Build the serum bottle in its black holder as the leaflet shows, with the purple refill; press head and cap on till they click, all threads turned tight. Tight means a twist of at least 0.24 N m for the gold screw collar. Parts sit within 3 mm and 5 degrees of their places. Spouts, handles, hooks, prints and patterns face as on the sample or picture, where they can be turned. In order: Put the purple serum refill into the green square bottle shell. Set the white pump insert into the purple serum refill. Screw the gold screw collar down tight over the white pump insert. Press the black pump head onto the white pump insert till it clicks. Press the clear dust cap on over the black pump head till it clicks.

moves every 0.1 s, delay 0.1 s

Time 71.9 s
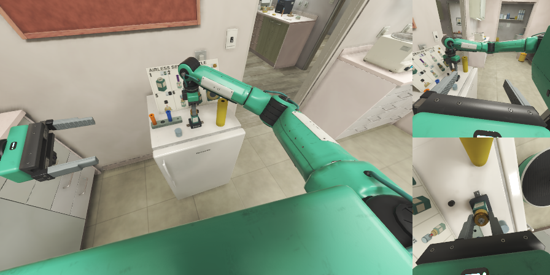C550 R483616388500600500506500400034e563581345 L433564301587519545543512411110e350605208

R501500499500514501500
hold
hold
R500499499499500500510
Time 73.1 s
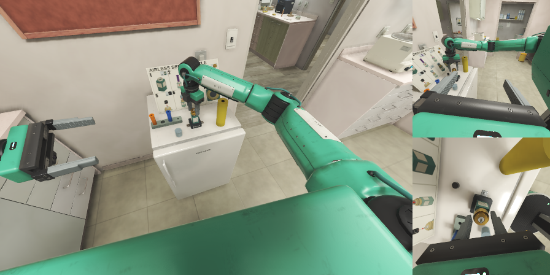C550 R483616387500600500577500436044e565578345 L433564301587519545543512411110e350605208

R501498500499443501500
R502499499499444500500
R501499499500444500500
R501499499500443501500
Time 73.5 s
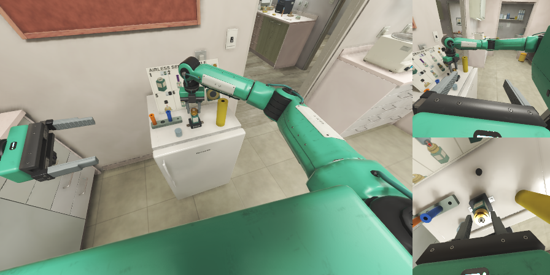C550 R483616387500600499599500513044e565575346 L433564301587519545543512411110e350605208

R501499500500443501500
R502499500500443501500
R502499499500444500500
R501499499500444500500
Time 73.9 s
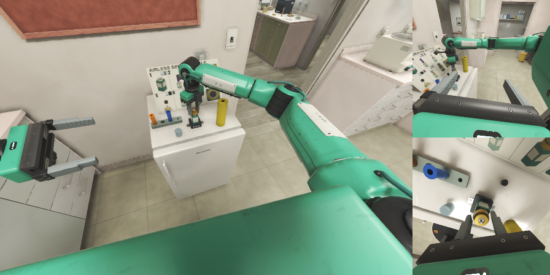C550 R483616387500600500558500581044e566572346 L433564301587519545543512411110e350605208

R501499499499443500500
R501499499499443500500
R501499500500443501500
R501499500500443501500
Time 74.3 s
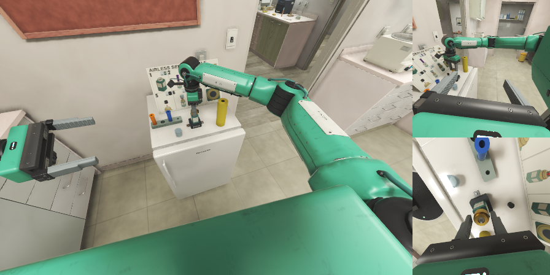C550 R483616387500600499480501598044e567569347 L433564301587519545543512411110e350605208

R501499499500444500500
R501499499500444500500
R501499499499444500500
R501499499499444500500
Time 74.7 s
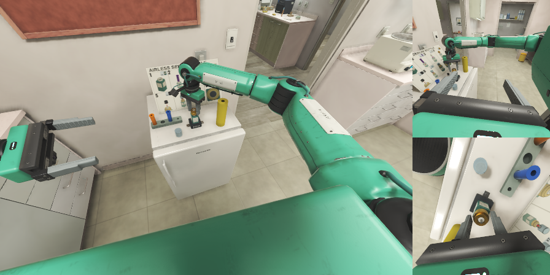C550 R483616387500600500415500553044e567568347 L433564301587519545543512411110e350605208

R501499499500443500500
R501499499500443501500
R502499500499444500500
R501499500499444500500
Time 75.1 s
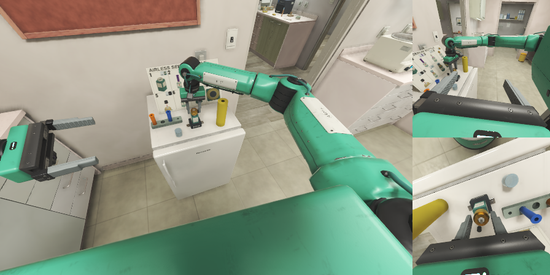C550 R483616387500600500404499473044e567566347 L433564301587519545543512411110e350605208

R501499499500447500500
R501499499500466501500
hold
R501499499500498500500
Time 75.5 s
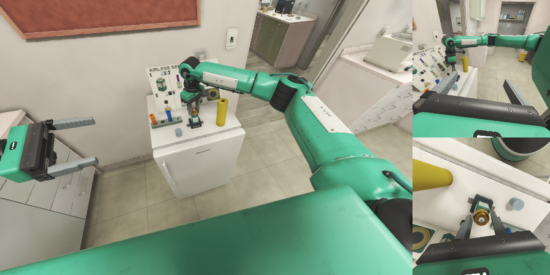C550 R483616387499600499436499423044e567565347 L433564301587519545543512411110e350605208

R501499499500500500481
hold
hold
hold
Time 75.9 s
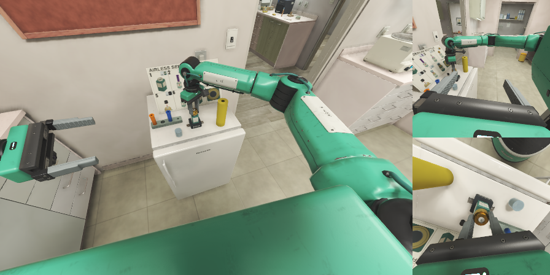C550 R483616387500600499436499423034e567565347 L433564301587519545543512411110e350605208

R501499499500504500500
R501500499500523500500
R501500499501544500500e497507500
R501500499501555500500
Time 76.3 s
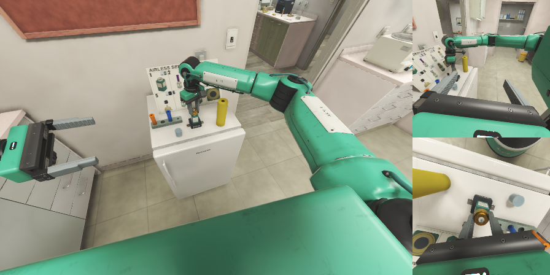C550 R483616387500600499421499439034e567565347 L433564301587519545543512411110e350605208

R501500499500556500500
R501500500500556500500
R501500499500558499500
R501500499500558499500
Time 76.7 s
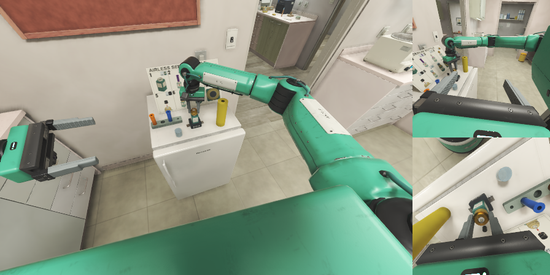C550 R483616387500600499401500516034e567567347 L433564301587519545543512411110e350605208

R502500499501557500500
R502500499501556500500
R502500499500557500500
R501500499500557499500
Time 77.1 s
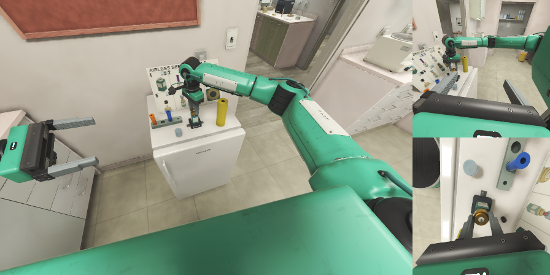C550 R483616387499600500444500583034e567569347 L433564301587519545543512411110e350605208

R501500499500558499500
R501500499500557499500
R501500499500557500500
R501500499500557500500
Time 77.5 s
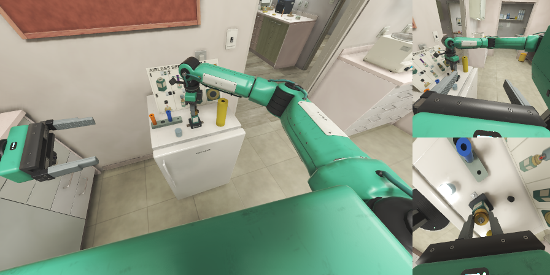C550 R483616388500600500523500597034e567570346 L433564301587519545543512411110e350605208

R501500499500558500500
R501500499500557500500e496510499
R501500499500557500500
R501500499500557500500
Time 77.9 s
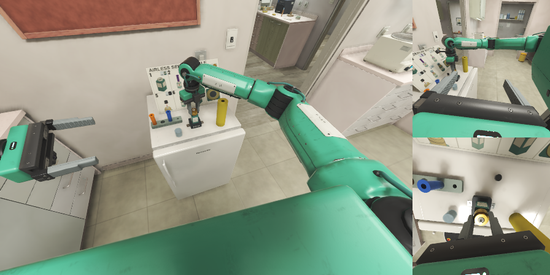C550 R483616388500600500587500549034e566573346 L433564301587519545543512411110e350605208

R501500498500557500500
R501500498500557500500
R501500499499557500500
R501500499499558500500
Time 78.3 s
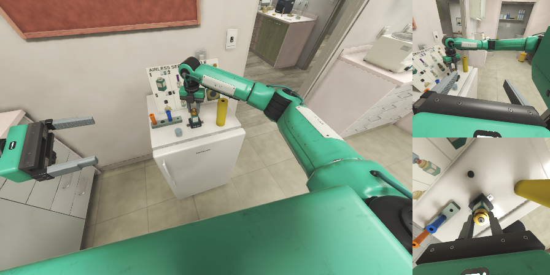C550 R483616388500600500595500469034e566576346 L433564301587519545543512411110e350605208

R500500498500557500500
R500500498500556500500
R500500498500557500500
R500500499500557500500
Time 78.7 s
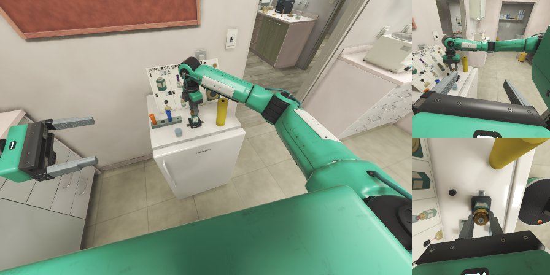C550 R483616388500600500541500409034e565579345 L433564301587519545543512411110e350605208

R500500499500553500500
R501500499500534501500
R501500499499514501500
hold
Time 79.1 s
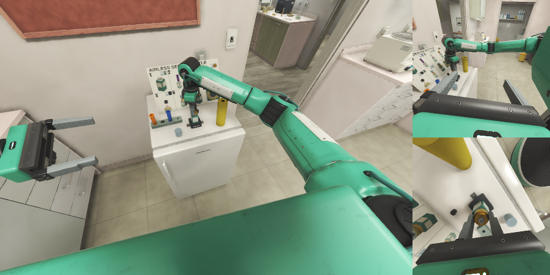C550 R484616388500600500482500402034e563581344 L433564301587519545543512411110e350605208

hold
R500499498500500500511
R501498498500496500500
R501498499499477501500
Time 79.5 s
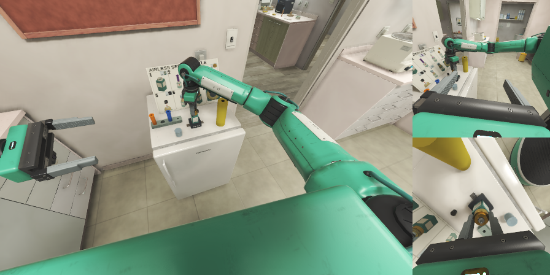C550 R483616387500600500481500402044e563581344 L433564301587519545543512411110e350605208

R502498500499456501500
R501499500500446501500
R501499500500443500500
R501499499500443500500
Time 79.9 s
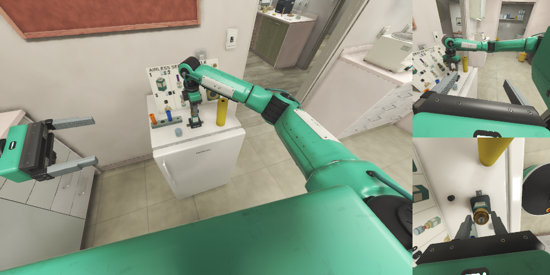C550 R483616387500600500542500409045e564579345 L433563301587519545543512411110e350605208

R501499499500443500500e499496501
R501498499499443501500
R501499499499443501500
R502499500500442501500
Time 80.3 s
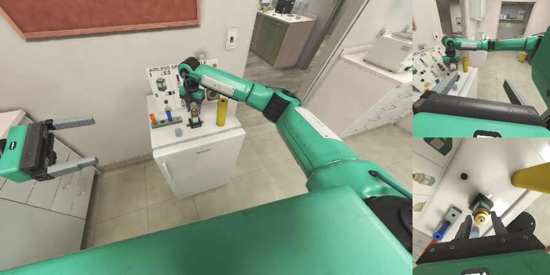C550 R483616387500600499595500470045e565577345 L433564301587519545543512411110e350605208

R502499499500443500500
R501499499500443500500
R501499500500444500500
R501499500500444501500
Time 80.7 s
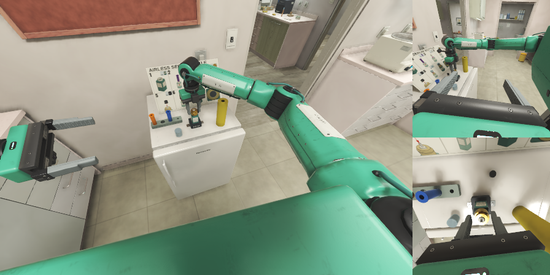C550 R483616387500600500587500550045e566573346 L433564301587519545543512411110e350605208

R502499500499443501500
R502499499499442501500
R501499499500443500500
R501499499500443500500
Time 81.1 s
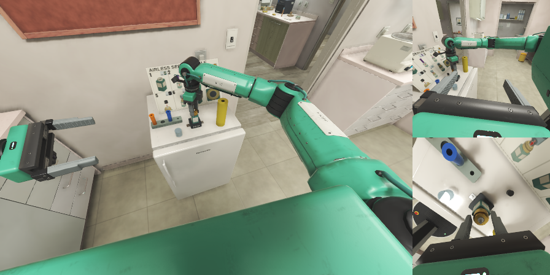C550 R484616387500600499522501598045e567571346 L433564301587519545543512411110e350605208

R501499499500444501500
R501499500500444501500
R501499500500443500500
R501498499500443500500
